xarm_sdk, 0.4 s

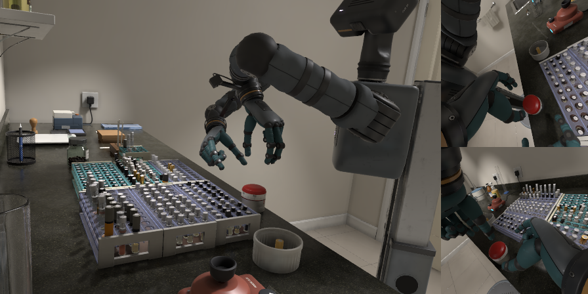R 370 95 104, -74 33 -59, 41 91 1, 54, tips 15 0 124, 15 93 125, 6 44 74, -10 40 66, -21 39 59. L 295 128 144, 0 0 -100, 84 -54 0, 60, tips 15 -9 124, 23 -84 126, 6 -84 126, -10 -40 66, -21 -39 60. Camera 153 969 332, 27 -94 -20, -95 -29 8
right.set_servo_cartesian([370.1, 94.9, 104.0, 179.3, -53.9, 156.5])
right.set_gripper_position(477)
right.move_thumb(14.5, -0.2, 124.5)
right.move_index(14.6, 93.3, 125.3)
right.move_middle(6.3, 43.9, 73.7)
right.move_ring(-9.7, 40.0, 65.8)
right.move_little(-21.4, 39.0, 59.3)
left.set_servo_cartesian([295.5, 128.4, 144.0, -180.0, 0.0, 57.1])
left.set_gripper_position(530)
left.move_thumb(14.8, -9.2, 124.4)
left.move_index(23.4, -83.9, 125.8)
left.move_middle(6.0, -84.2, 125.6)
left.move_ring(-9.6, -40.0, 65.9)
left.move_little(-21.1, -38.8, 59.7)

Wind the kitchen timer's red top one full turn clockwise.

finish()
